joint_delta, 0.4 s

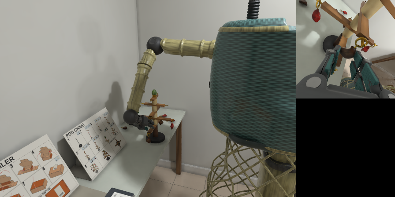R joints 97 5 40 99 97 93 160, 597 -122 171, -12 -79 -60, -93 -12 34, 36. Torso joints 813. Base. Camera 49 1016 803, 41 -85 -33, -91 -42 -4

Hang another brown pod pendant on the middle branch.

R499500499500498498497498 B500500500
